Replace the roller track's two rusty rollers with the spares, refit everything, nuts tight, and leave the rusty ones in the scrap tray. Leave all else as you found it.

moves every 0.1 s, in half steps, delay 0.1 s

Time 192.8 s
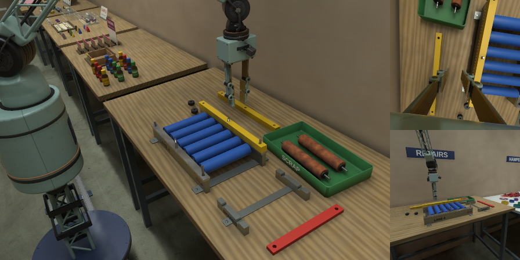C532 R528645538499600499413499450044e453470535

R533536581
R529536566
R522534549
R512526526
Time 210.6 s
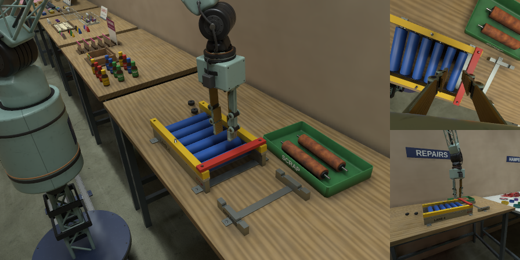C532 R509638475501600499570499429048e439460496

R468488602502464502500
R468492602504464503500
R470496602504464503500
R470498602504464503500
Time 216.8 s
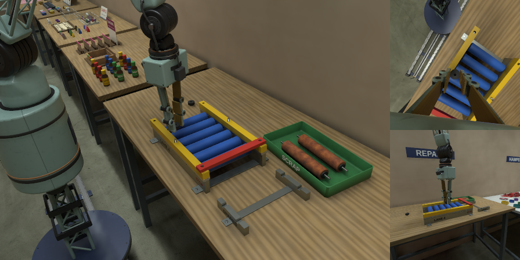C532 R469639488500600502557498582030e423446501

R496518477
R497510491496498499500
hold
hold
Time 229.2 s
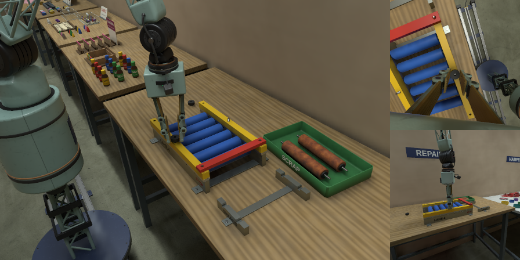C532 R468647483500600499400500503030e429451496

R500500502502580500500
R500500500500580500500
R502500500500578500500
R502500500502578500500
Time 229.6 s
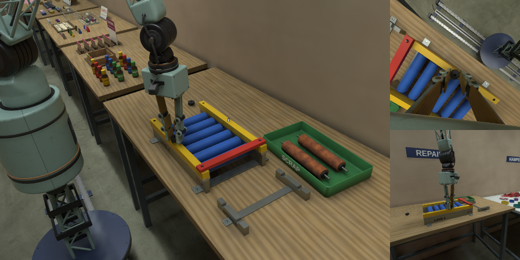C532 R468647483500600499420500560030e429451496

R502500502502580500500
R502500500500580500500
R502500500500578500500
R502500500500578500500
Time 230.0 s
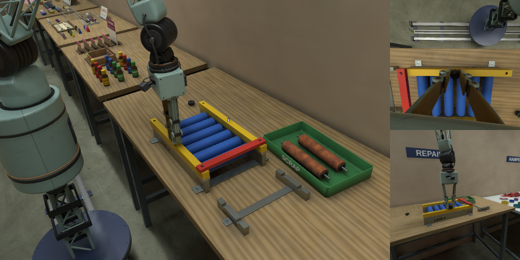C532 R468647483500600500469500595030e429451496

R502500500500564500500
R502500500500532498500
R500500500500508498500
hold
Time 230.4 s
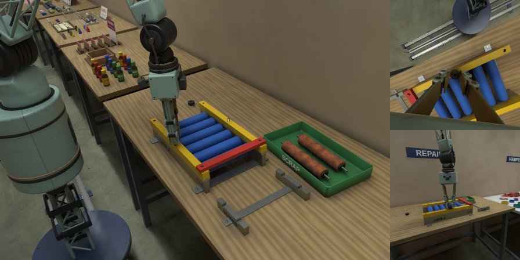C532 R468647484500600500506500600030e429451496

hold
R502500500500496500512
R502500500500488500500
R500500500500462500500
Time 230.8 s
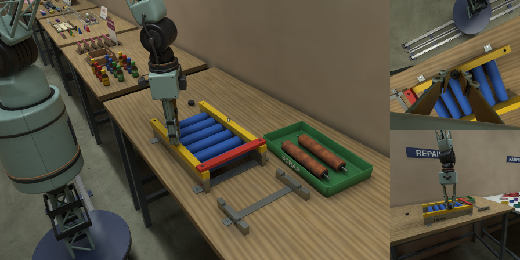C532 R468647483500600500504500600037e429451496

R500500500500436500500
R500500500500424500500
R500500500500420500500
R500500500500420500500
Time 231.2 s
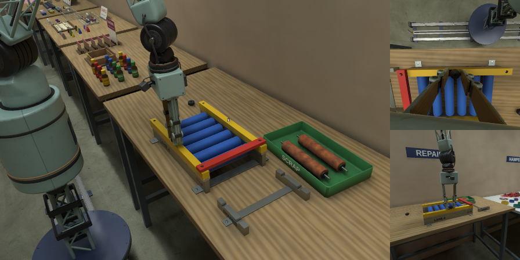C532 R468647484500600500457500590042e429452496

R500500500500422500500
R500500500500422500500
R500500500500422500500
R500500500500422500500
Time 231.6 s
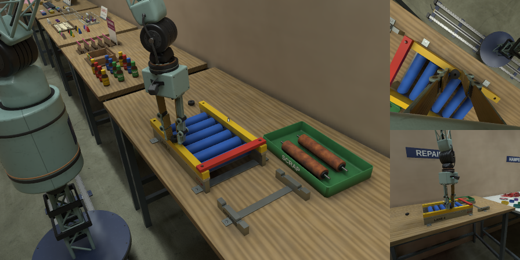C532 R468647484500600500413500549042e429451496

R500500500500422500500
R500500500500420500500
R500500500500420500500
R500500500500422500500
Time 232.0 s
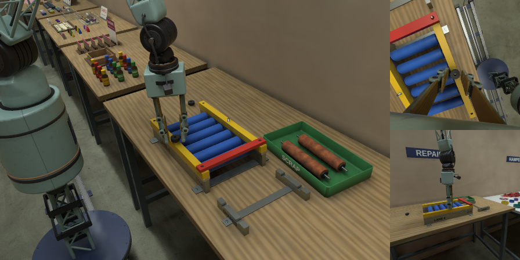C532 R468647484500600500400500491042e429451496

R500500500500422500500
R500500500500422500500
R500500500500422500500
R500500500500422500500
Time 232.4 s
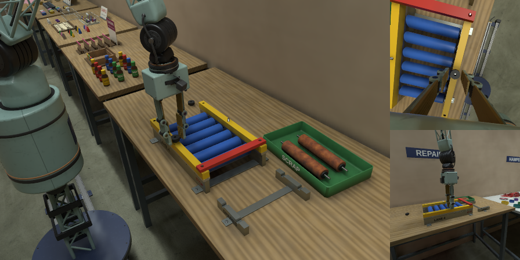C532 R468647484500600500423500436042e429451496

R500500500500422500500
R500500500500422500500
R500500500500422500500
R500500500500422500500
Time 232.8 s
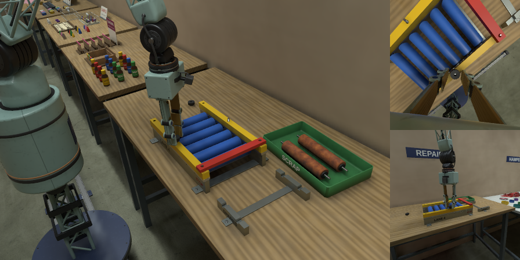C532 R468647484500600500473500404042e429452496

R500500500500420500500
R500500500500420500500
R500500500500422500500
R500500500500422500500
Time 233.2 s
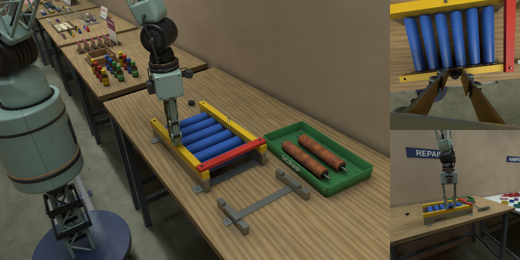C532 R468647484500600500533500406042e429452496

R500500500500422500500
R500500500500422500500
R500500500500422500500
R500500500500422500500
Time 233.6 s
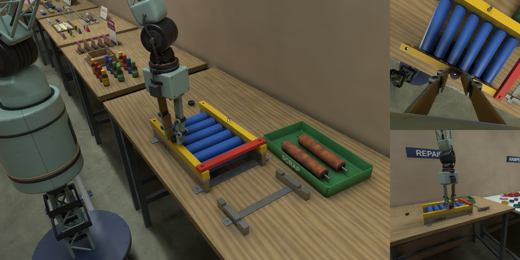C532 R468647484500600500581501441042e429452496

R500500500500422500500
R500500500500422498500
R500500500500422498500
R500498500500422500500
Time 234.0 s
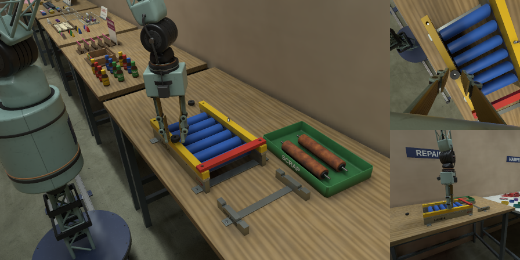C532 R468647484500600500600500497043e429452496

R500500500500420500500
R500500500500422500500
R500500498500422500500
R500500500500422500500
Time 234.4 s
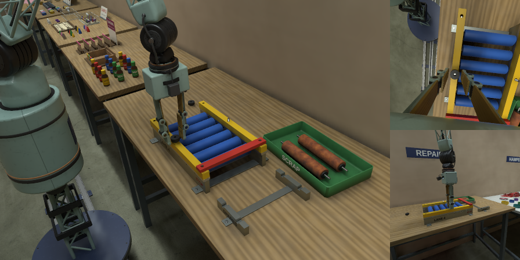C532 R468647484500600500584500554043e429452496

R498500500500430500460
R500500500500458500460
R500500500500496500460
R500500500500538500460
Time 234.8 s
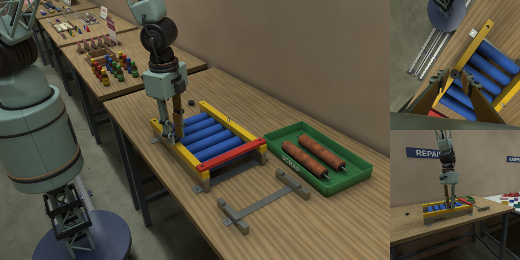C532 R468646484500600500555500583035e429451496

R500500500500568500500
R500500500500580500500
R500500500500582500500
R500500500500580500500
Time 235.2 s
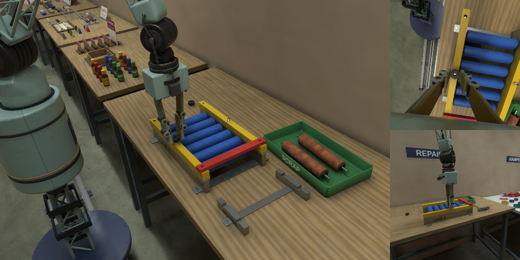C532 R468647483500600500588500547030e429451496

R500500500500578500500
R500500500500578500500
R500500500500580500500
R500500500500580500500
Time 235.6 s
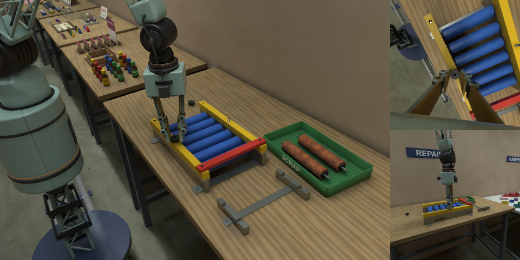C532 R468647483500600500599500488030e429451496

R500500500500580500500
R500500500500578500500
R500500500500578500500
R500500500500580500500
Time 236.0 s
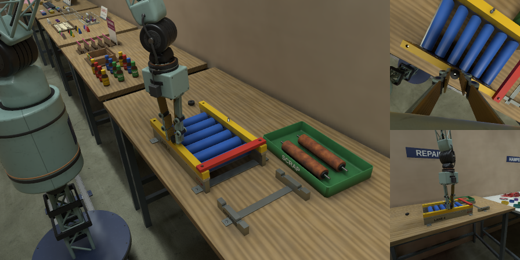C532 R468647483500600500574500433030e429451496

R500500500500580500500
R500500500500580500500
R500500500500580500500
R500500500500578500500
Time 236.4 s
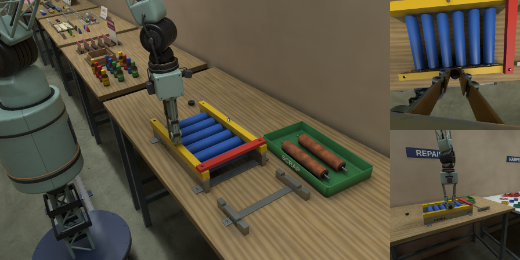C532 R468647483500600500522500402030e429451496

R500500500500578500500
R500500500500580500500
R500500500500580500500
R500500500500578500500
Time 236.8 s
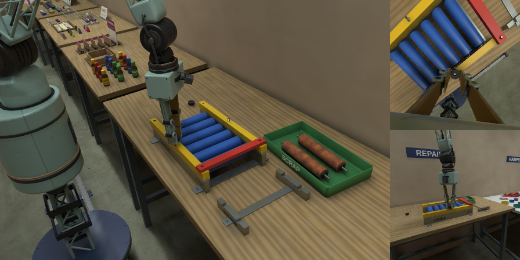C532 R468647483500600500462500407030e429451496

R500500500500578500500
R500500500500580500500
R500500500500580500500
R500500500500578500500
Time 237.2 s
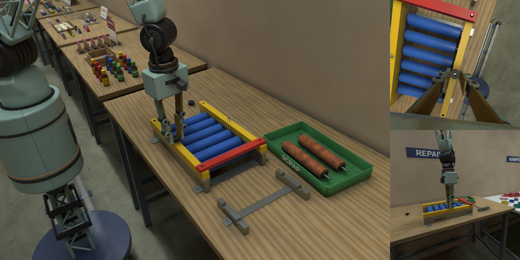C532 R468647483500600500416500446030e429451496

R500500500500578500500
R500500500500580500500
R500500500500580500500
R500500500500580500500
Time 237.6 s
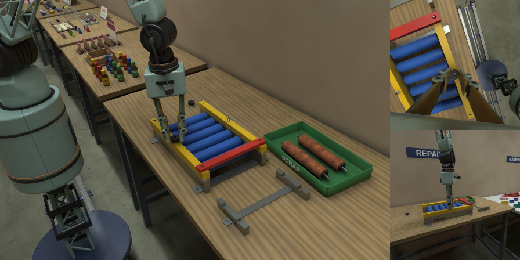C532 R468647484500600500400500503030e429452496

R500500500502580500500
R500500500502578500500
R500500500500578500500
R500500500498580502500
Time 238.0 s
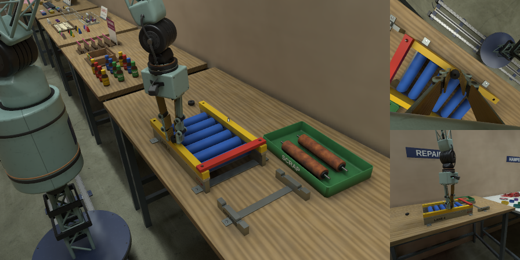C532 R468647483501600501420500560030e429452496

R500500500500580500500
R500500500502580498500
R500500500500580498500
R500500500500580502500
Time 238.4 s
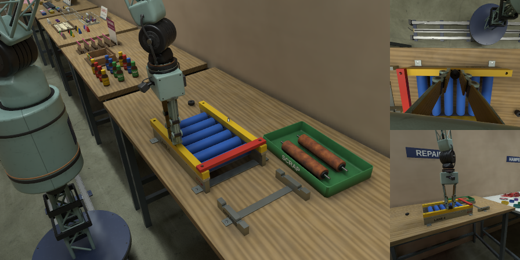C532 R468647483501600500469500595030e429452496

R500500500500564500500
R500500500500532500500
hold
hold
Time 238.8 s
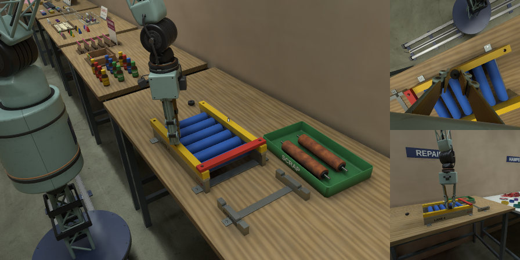C532 R468647483500600500506500600030e429452496

R500500500500496500512
R500500500500490500500
R500500500500464500500
R500500500500434500500
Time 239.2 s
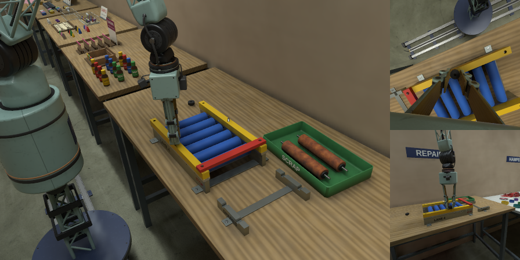C532 R468647483500600500499500600035e429452496

R500500500500422500500
R500500500500420500500
R500500500500420500500
R500500500500422500500
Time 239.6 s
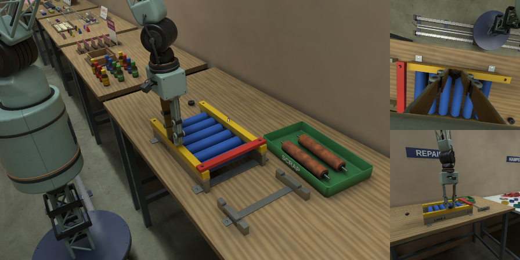C532 R468647484500600500443500582043e429452496

R500500500500422500500
R500500500500422500500
R500500500502422500500
R500500500502422500500
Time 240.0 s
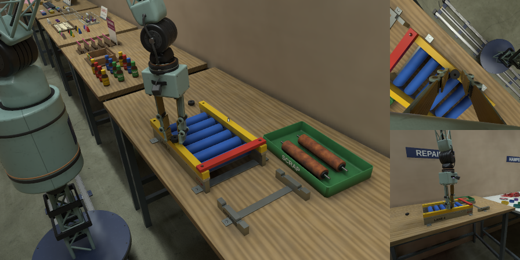C532 R468647484500600500407500536043e429452496

R500500500500422500500
R500500500500422500500
R500500500500422500500
R500500500500422500500
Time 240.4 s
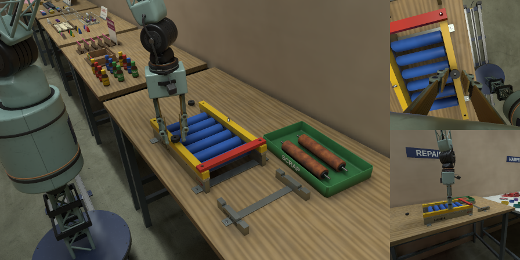C532 R468647484500600500403500477043e429452496

R500500500500420500500
R500500500500422500500
R500500500500422500500
R500500500500422500500
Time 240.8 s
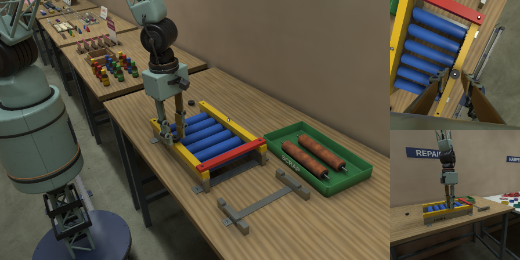C532 R468647484500600500433500425043e429452496

R500500500500422500500
R500500500500422500500
R500500500500422500500
R500500500500420500500
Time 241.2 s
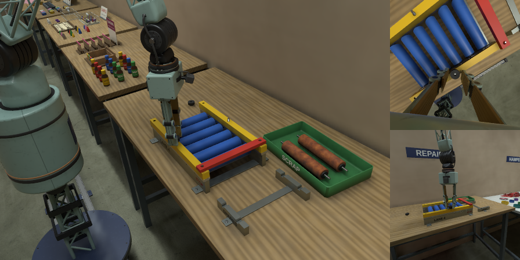C532 R468647484500600500488500401043e429452496

R500500500500422500500
R500500500500422500500
R500500500500422500500
R500500500500422500500
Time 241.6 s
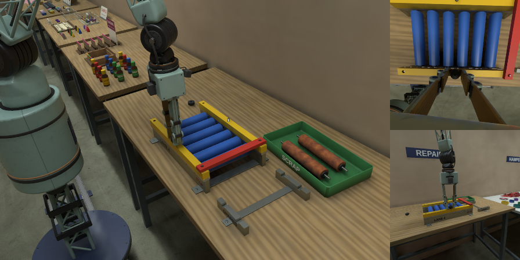C532 R468647484500600500547500412043e429452496

R500500500500422500500
R500500500500420500500
R500500500500420500500
R500500500500422500500
